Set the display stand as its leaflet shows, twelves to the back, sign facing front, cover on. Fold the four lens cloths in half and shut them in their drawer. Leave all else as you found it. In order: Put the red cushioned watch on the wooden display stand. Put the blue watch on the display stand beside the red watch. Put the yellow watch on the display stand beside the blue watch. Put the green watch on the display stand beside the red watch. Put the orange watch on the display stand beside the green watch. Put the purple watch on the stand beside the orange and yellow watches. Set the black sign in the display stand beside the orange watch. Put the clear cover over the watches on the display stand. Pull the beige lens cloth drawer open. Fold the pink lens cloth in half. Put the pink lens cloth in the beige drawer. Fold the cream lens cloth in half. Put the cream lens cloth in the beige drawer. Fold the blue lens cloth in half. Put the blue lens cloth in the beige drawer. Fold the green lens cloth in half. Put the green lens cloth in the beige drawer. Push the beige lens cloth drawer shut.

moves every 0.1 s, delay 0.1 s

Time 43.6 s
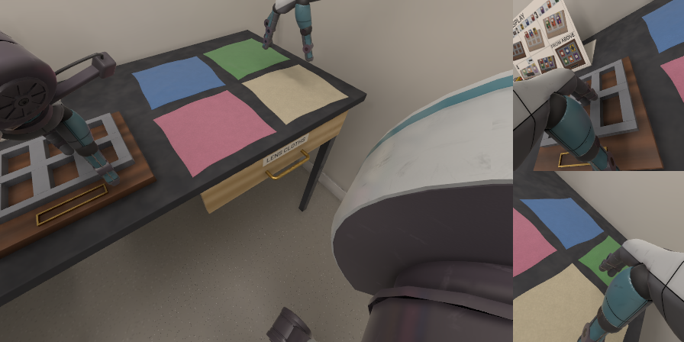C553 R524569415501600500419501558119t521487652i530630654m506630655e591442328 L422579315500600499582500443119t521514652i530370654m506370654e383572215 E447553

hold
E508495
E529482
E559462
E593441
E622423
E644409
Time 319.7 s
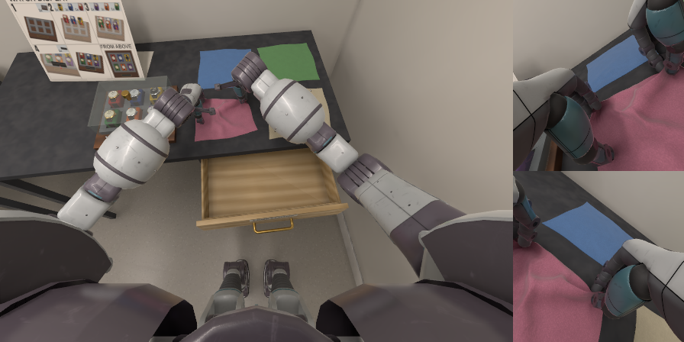C566 R487667404500600500480500598000t522553651i529571654m506567652e578633304 L445666389498598520513520403070t521487654i530396655m506396654e385633258 E500566

L502502493t502505500
L502502492
L502502492t501507499
L502502492
L502503491
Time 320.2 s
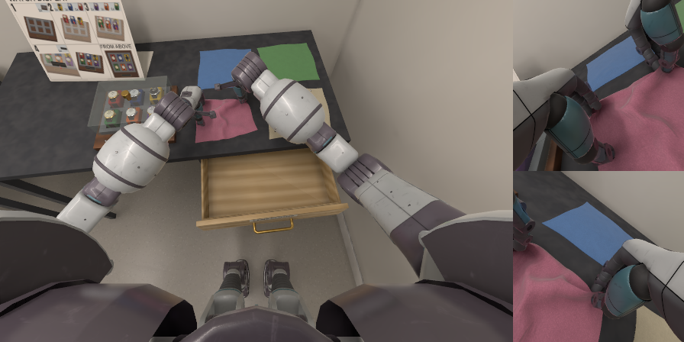C566 R487666403500600500480500598000t522553651i529571654m506567652e578633304 L446666386498598520513521403070t523487654i530396655m506396654e384634256 E500566

L501502491t499504500
L501502492
L501502492
L502502492t499504500
L502502491
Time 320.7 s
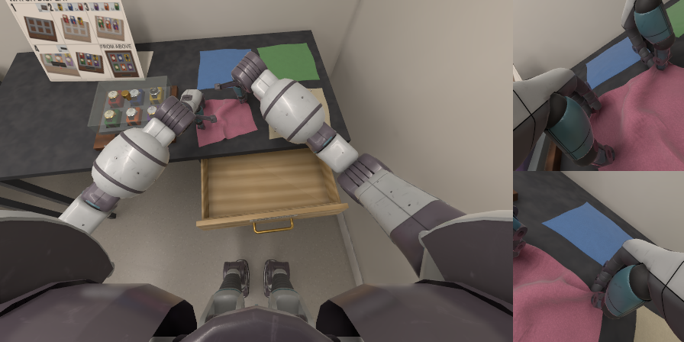C566 R487666404500600500480500598000t522553651i529571654m506567652e578633304 L447666383498598521513521403072t522489653i530396655m506396654e384634253 E500566

L502502491t499504500
L501502491t499503500
L501502492
L501502493
L501502495
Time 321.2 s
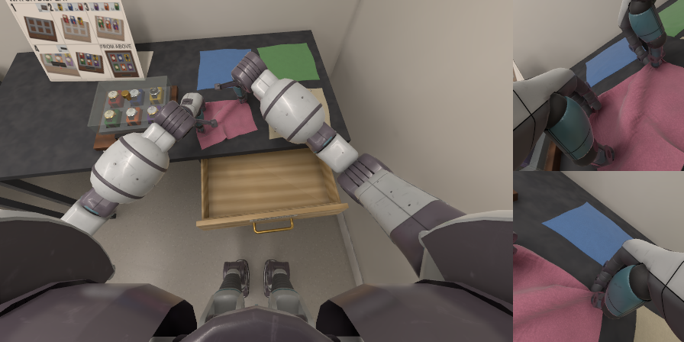C566 R487666404500600500480500598000t522553651i529571654m506567652e578633304 L448666379498598521513521403072t522489653i530396655m506396654e383634250 E500566

hold
hold
L500505501494500500500t499503501
L500507502489500499500
L500507502489500499500
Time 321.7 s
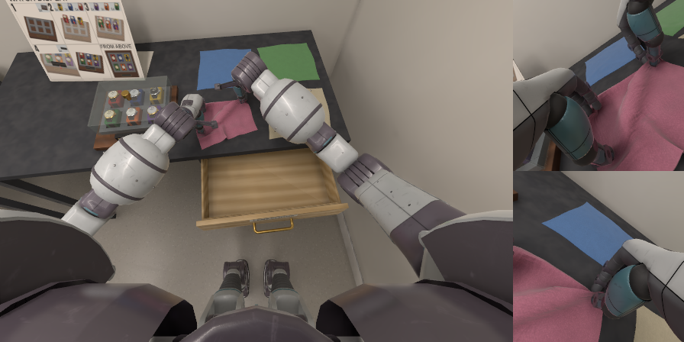C566 R487666404500600500480500598000t522553651i529571654m506567652e578633304 L448667378498598518513518403071t521488653i530396655m506396654e383634251 E500566

L500506501491501499500
L500505500493501500500
L500505500494500500500t500506499e499497509
hold
hold
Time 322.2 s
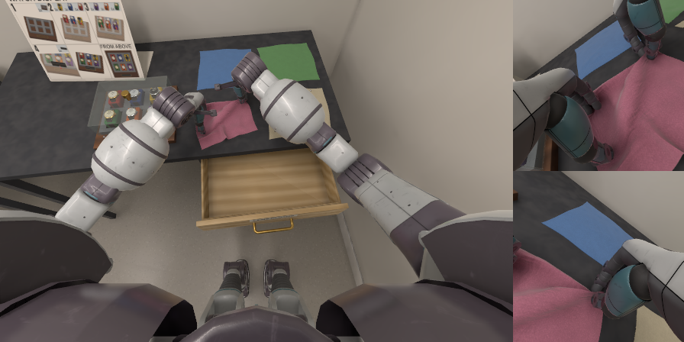C566 R487667403500600500480500598000t522553651i529571654m506567652e578633304 L448668378500600502513502401070t521486654i530396655m506396654e384633258 E500566

hold
hold
L499502500t501500500i500502500m500502500
L499502501t501494500i500504500
L499502502t501486500i500508500m500504500
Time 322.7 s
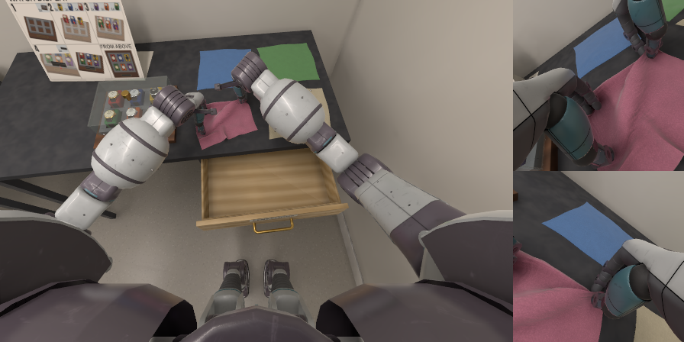C566 R487666404500600500480500598000t522553651i529571654m506567652e578633304 L448669378500600501513501401071t521489653i530397655m506397654e384633259 E500566

L499502503t501478498i500512499m500506499
L499502504t501479498i500511499m500507499
L499502504t501482497i500510498m500508499
L499502504i500507499m500508499
L499501503t500497500i500503500m500507500
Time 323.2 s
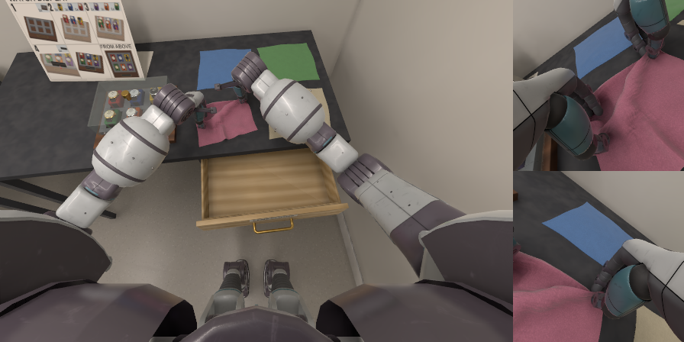C566 R487667403500600500480500598000t522553651i529571654m506567652e578633304 L448669379500600501513501401035t522465651i530413653m506405653e384632260 E500566

L500501502t499503502
L500501502t499504502i500499501
L500501502t499505501i500498501m500501500
L499501502t499506501i500498501m500501501
L499502502t499507502i500497501m500500501
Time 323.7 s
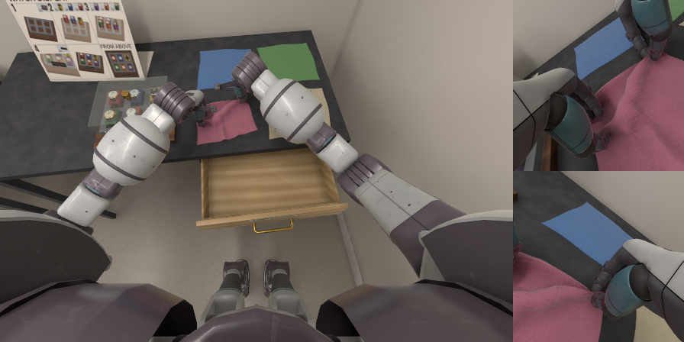C566 R487666404500600500480500598000t522553651i529571654m506567652e578633304 L448669381500600501513501401033t522466652i530414654m506411654e385633261 E500566

L500502502t499504501i500500501
L500502502
L500502502t500496499i500504499m500502499
L499502502t500489498i500508498m500505499
L499502502t501482496i500512497m500506499
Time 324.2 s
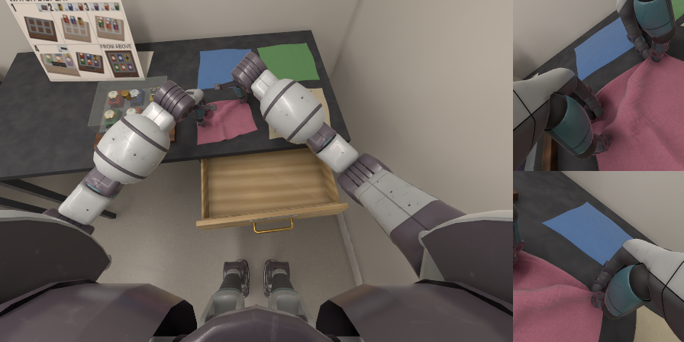C566 R487667404500600500480500598000t522553651i529571654m506567652e578633304 L448669382500600501513501401034t522469653i530415654m506413654e385632262 E500566

L500502502t501484496m500505499
Lt500492498m500504499
Lt500501501i500500501m500502500
Lt499505502i500497501
Lt499506502i500497501m500501501
